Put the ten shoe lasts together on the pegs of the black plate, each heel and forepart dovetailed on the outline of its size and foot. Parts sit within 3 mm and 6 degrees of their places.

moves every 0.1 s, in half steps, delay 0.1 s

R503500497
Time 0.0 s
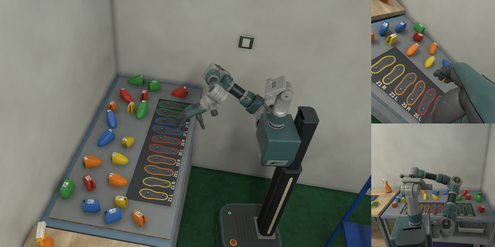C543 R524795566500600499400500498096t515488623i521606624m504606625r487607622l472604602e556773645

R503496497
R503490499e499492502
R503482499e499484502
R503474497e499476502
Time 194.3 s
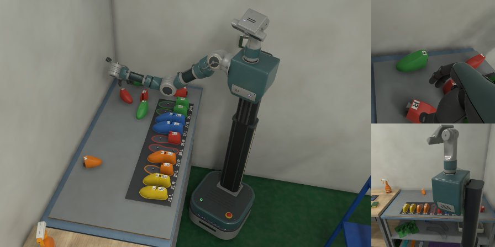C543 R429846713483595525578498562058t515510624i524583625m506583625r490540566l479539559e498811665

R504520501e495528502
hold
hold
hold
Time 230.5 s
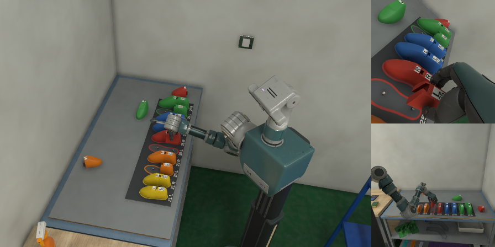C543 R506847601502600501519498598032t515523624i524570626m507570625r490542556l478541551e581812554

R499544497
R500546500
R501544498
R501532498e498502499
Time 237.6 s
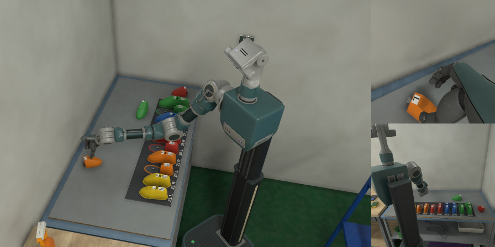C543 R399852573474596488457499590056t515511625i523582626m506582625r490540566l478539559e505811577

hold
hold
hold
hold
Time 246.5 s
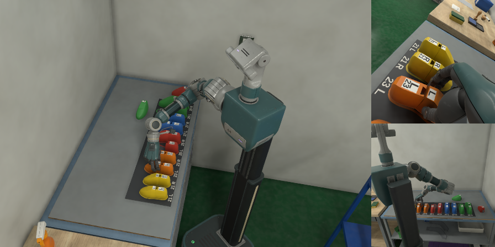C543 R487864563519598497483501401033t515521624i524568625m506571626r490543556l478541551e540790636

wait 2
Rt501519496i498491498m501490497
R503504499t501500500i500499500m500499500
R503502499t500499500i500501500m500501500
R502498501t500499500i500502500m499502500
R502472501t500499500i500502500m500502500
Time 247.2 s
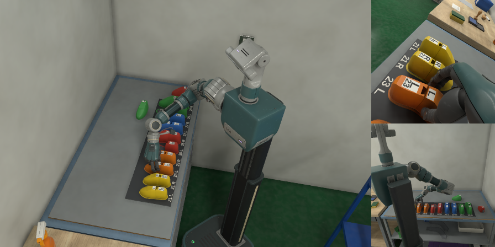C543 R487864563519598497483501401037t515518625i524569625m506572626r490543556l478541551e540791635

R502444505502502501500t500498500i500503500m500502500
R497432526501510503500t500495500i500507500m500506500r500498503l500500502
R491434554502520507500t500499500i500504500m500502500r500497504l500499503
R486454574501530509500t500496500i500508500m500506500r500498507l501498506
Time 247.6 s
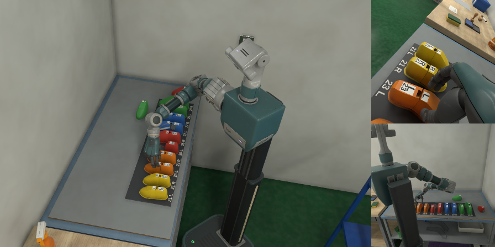C543 R487855566518598498480501402043t515516625i524573625m506575626r490543557l478541551e541785639

R482478583503534510500t500493500i500509500m500508499e576488508
R480492589505536508500t500494500r500500504l500500503e581516489
R479498588505536508500r500500502l500500502e580536474
R481502587505536508500r500500502l500500502e567536469
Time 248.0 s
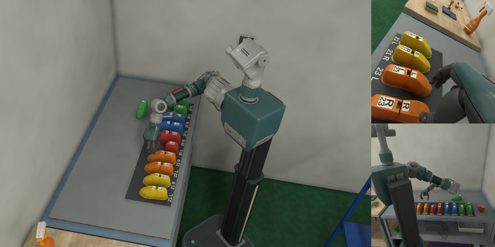C543 R483848583510599496457501410058t515510625i524583625m506584625r490540564l479539557e558783641

R479502586507534509500i500501500r500500502e550524474
R479500588507534509500e539530469
R477500587508536507500l500500501e531526473
R480500584508536507500e519514483
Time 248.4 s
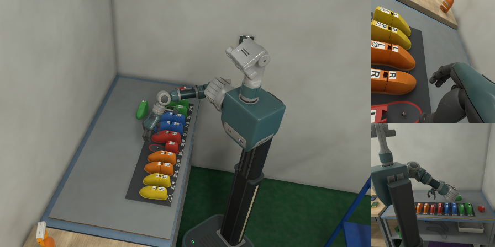C543 R478848603502600499435501424061t515509625i524584625m506585625r490540566l478539559e570789634

R480500584511534506500
R479500586511534506500
R477500585509536505500
R477500585509536505500
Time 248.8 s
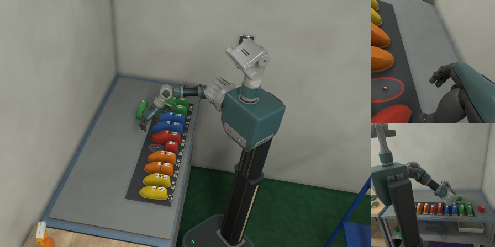C543 R474848623498600505417501444061t515509625i524585625m506585625r490540566l478539560e574791632

R478500584511536504500
R478498584511536504500
R475498585511534504500
R477498585512534502500
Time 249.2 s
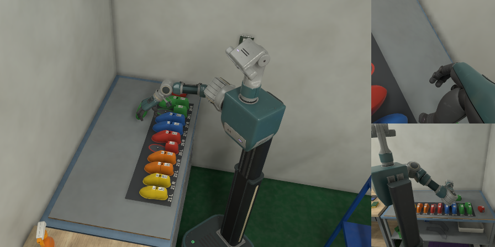C543 R469848642497599513405501469061t515509625i524585625m506585625r490540566l478539560e573792631

R477500585512534502500
R476498583510536502500
R476500583511536500500
R475502585513534498500
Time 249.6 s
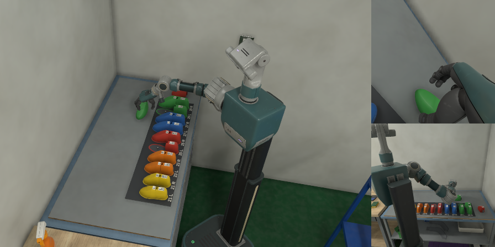C543 R465848662500598520400501495061t515509625i524585625m506585625r490540566l478539560e567794632

R477506581511534498500
R481514563509526499500
R487520540506518500500
R496514518504510499500
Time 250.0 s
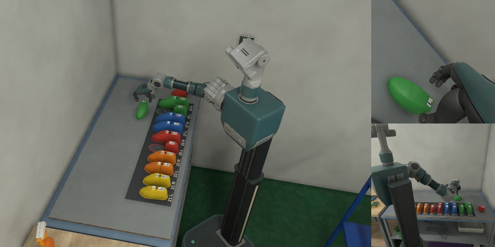C543 R460850680507596526402502519061t515509625i524585625m506585625r490540566l478539560e557795632

hold
hold
hold
R499500497
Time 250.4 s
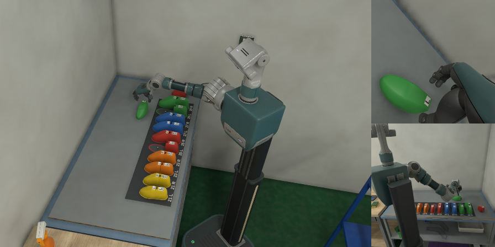C543 R460851683508596528403502524061t515509625i524585625m506585625r490540566l478539560e555796632

hold
R500510500
R501528504
R501542509
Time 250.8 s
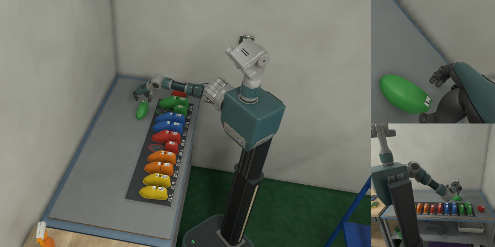C543 R460852683508596528403502524061t515509625i524585625m506585625r490540566l478539560e554796632

R503546510
R504542508t500505500i500495500m500495500
R504530506t500511500i500489500m500489500
R501516503t500511500i500488500m500488500
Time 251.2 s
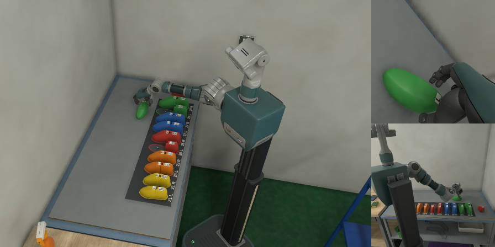C543 R460862686509596528403502524059t515510625i524584625m506584625r490540566l478539560e552798630

Rt500511500i500488500m500488500
Rt500499500i500499500m500499500
Rt501513498i499494499m500498499r500500498l501500499
Rt503527493i498488497m500492497r500500497l501500497
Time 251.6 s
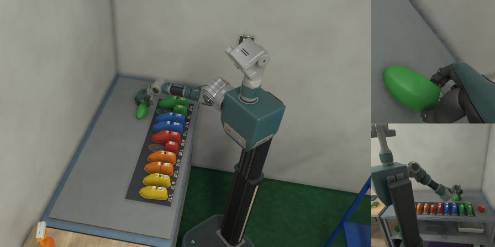C543 R460864686508596528403502524042t515516625i524575626m506572625r490540566l478539560e551798630

R501490496t504536489i498483496m500486495
R501472496t504533489m500487495r500500497
R499442497t504535488i498478494m500483494r500500497l500500498
R499410497l501500498
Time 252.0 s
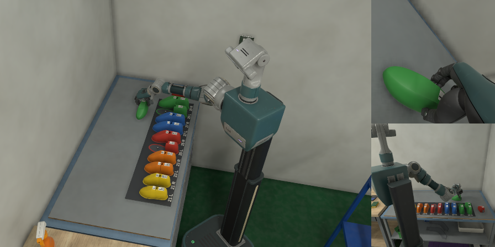C543 R460862686509596528403502524039t515520624i523575626m506572624r490540563l479539557e552798630

R508400495499508502500r500500497l501501498
R522420493499522502500l500501498
R532448493497532501500
R535468491496536501500m499484495r500501497l500500498
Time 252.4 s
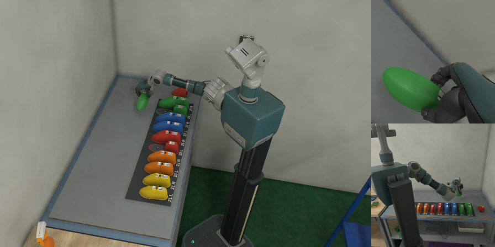C543 R462844686510596527405501531038t515520624i524575626m507572624r490540560l479540554e557794633

R537482492496538501500
R534488493497538501500l500501498
R536492494497538501500
R537494492497538501500r499501499
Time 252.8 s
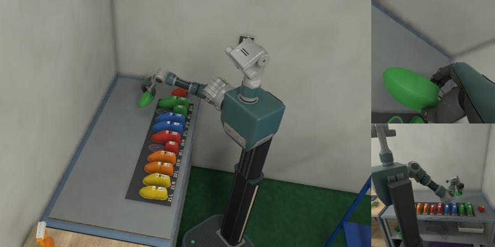C543 R471839684515597521417501556038t515520624i524575626m506572625r490541557l479541552e561798629

R537496492497538501500
R537496492497538503500
R537498492499538504500r500502499
R537498492499536502500
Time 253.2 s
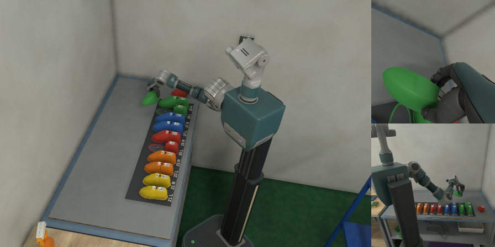C543 R479839683518597514437500578038t515520624i524575626m506572625r490542556l478541551e562803624

R536498494497536501500
R536498494497538501500
R536498494499538502500
R538498495499538504500
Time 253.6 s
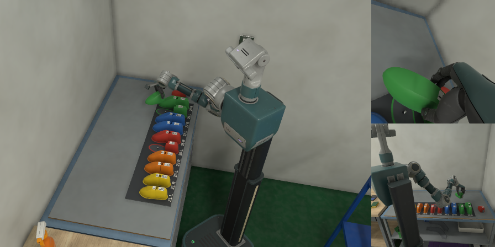C543 R487839682520598508462500592038t515520624i524575626m506572625r490543556l478541551e562807620

R539502493499536504500
R539502493499536502500
R539502493499538502500
R539506493499538502500
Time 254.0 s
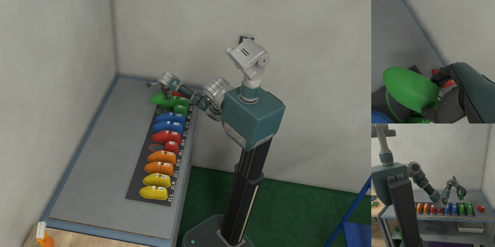C543 R495839680519598502489500599038t515520624i524575626m506572625r490543556l478541551e561810615

R532510495501534503500
R525514496501526503500
R517512495500514500500
R508504496500506500500
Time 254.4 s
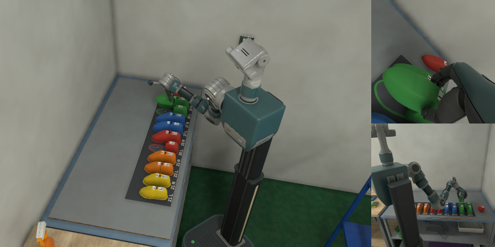C543 R502842679517599498514500599038t515520624i524575626m506572625r490543556l478541551e560813611

hold
hold
hold
hold
hold
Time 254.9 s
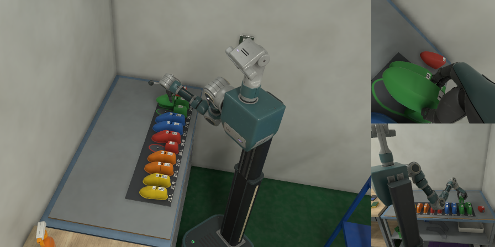C543 R503843679517599497517500599038t515520624i524575626m506572625r490543556l478541551e560813610

R499496497
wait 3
R500502494502498501500
R501508492503498499500e506498502
R502512494
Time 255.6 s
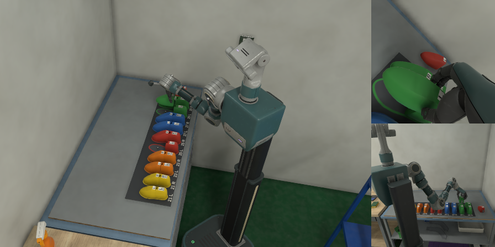C543 R503843679517599498516499599038t515520624i524575626m506572625r490543556l478541551e560813610

R501514498
R501514498
R499512496
R499508496
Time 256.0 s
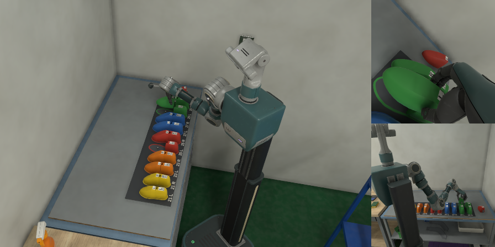C543 R503847679518598499516499599038t515520624i524575626m506572625r490543556l478541551e561814610

hold
hold
R501516498
R501530498499500502500
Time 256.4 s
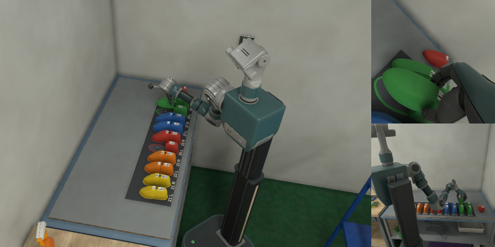C543 R503847679517598499516498599038t515520624i523575625m506572624r490543556l478541551e561814610

R503538497
R503538497
R501538496
R501538496
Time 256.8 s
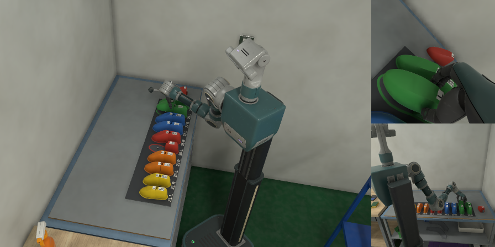C543 R504855679517599499516499599038t515520624i523575625m506572624r490543556l478541551e561815608

R501532496
R501526496
R501524496
R501520496
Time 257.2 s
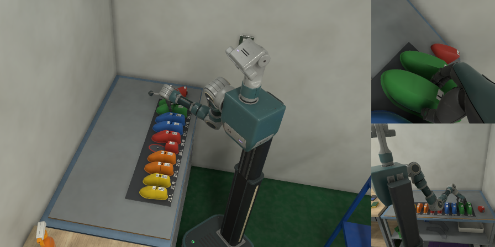C543 R504861679517598499516499599038t515520624i523574625m506572624r490543556l478541551e561816606

R501514496
hold
hold
hold
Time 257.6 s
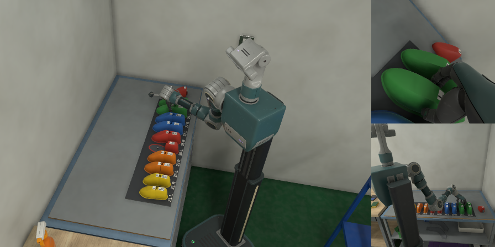C543 R504862679517599499516498599038t515520624i523575625m506572624r490543556l478541551e560816606

Rt503533490i499480495m499485496
Rt502517496i500490498m500493498
Rt500499500i499500500m501500500
R499502496i499501500m500501500
R499498496t500499500i500502500m500502500
R501474496t500499500i500502500m500502500
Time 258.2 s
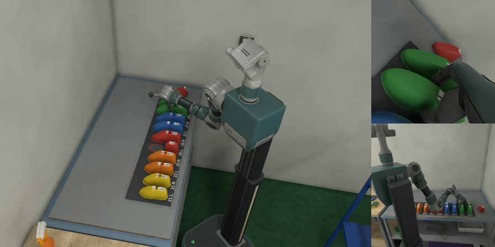C543 R504862679517599499516499599043t515517624i523576626m506573624r490543556l478541551e560816606

R504448501t500497500i500503500m500503500
R511434523501498503500t500493500i500505500m500506500r500499502l500499503e511482529
R519438547501494504500t500497500i500503500m500504501r500498506
R528456570500492506500t500496500i501504500m500506501r500498504l501497504
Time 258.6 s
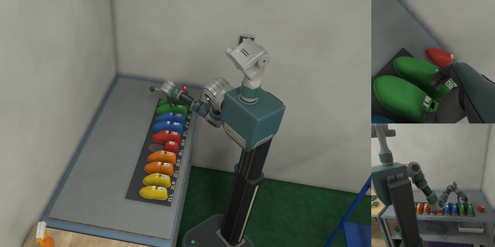C543 R505852682516599499515499599051t515513624i523581626m506578625r490543557l478541553e562814608

R534476583502490507500i501502500r500498506l501499504
R535490585502490507500r500499505l501499504
R535494585501490509500r500499505
R534498587501492509500r500500502l500500502
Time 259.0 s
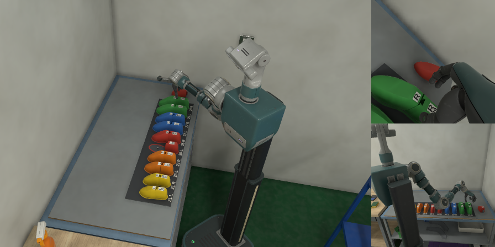C543 R512847700510599500507500600057t515511624i524583626m506583625r490540564l479539558e566809616

R534498587501492509500r500500501
R534504587502490507500l500500501
R534508583502490507500
R526514563502494507500
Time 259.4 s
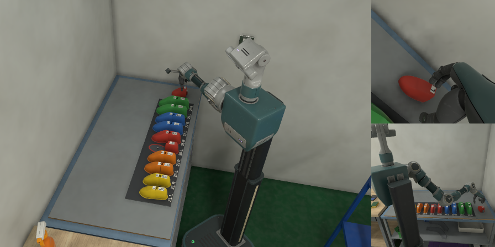C543 R519848720504600500500500600057t515511624i524583626m506583625r490540566l479539559e566802625

R517518540501496504500
R509514516502498501500
R502504501
hold
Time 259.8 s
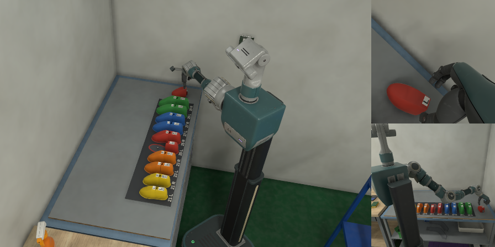C543 R523851728502600500497500600057t515511624i524583626m506583625r490540566l479539559e564797630

hold
hold
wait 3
R499500496
hold
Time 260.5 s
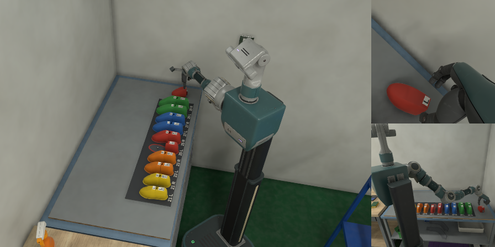C543 R523851728502600500497500600057t515511624i524583626m506583625r490540566l479539559e564797630

hold
hold
R501516496
R501538496
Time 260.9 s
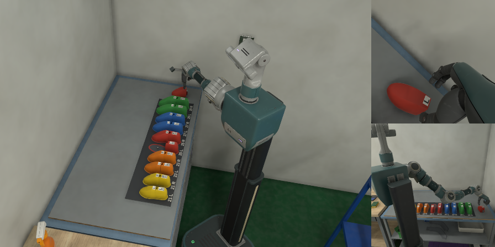C543 R523852728502600500497500600057t515511624i524583626m506583625r490540566l479539559e564797630

R499548496
R499546497t500503500i500497500m500497500
R499536497t500509500i500492500m500491500
R499524496t500512500i500488500m500488500
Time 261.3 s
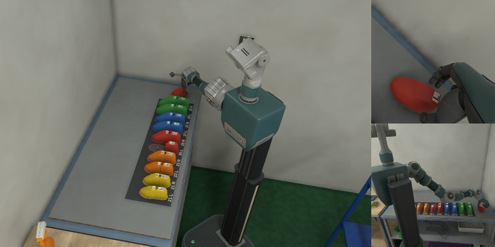C543 R523862728502600500497500600054t515512624i524582626m506581626r490540566l479539559e560798629

Rt500511500i500488500m500488500
R501500496t500510500i500494500m500489500
Rt501505499i499497499m500498499
Rt502520495i498491497m500493496r500500498l500501498
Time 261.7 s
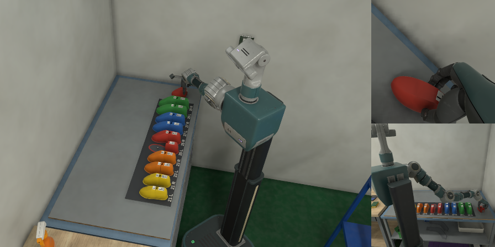C543 R523864728502600500497500600038t514518625i525573626m506570627r490540566l479539559e559799629

R501498496t503533490i498485496m499487494r500500497l501500497
R499482496t503535488i498482496m499485494l501501497
R499458497t504536488i498480495m499483494r500500497l501501498
R499426497r500500497l501500498
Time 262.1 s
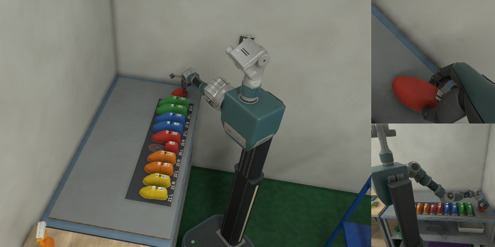C543 R523862728502600500497500600036t515521624i524573625m506571625r490540563l479540556e560799629

R498402493m500482494l500500498
R485404471499500502500r500500497l500500498
R468422448499504502500
R455452426499506502500r500501497l500501498
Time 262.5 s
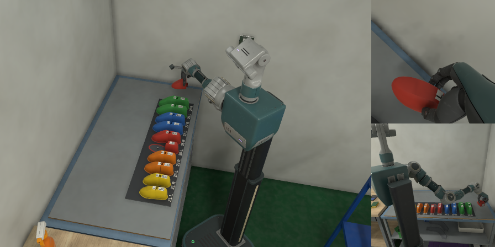C543 R521844724501600500498500600036t515521624i524573625m507570625r490540560l479540554e566798629

R445476412499506504500
R443492407501506504500
R442496409501506504500r499501498l500501498
R443500407499506504500e482528468
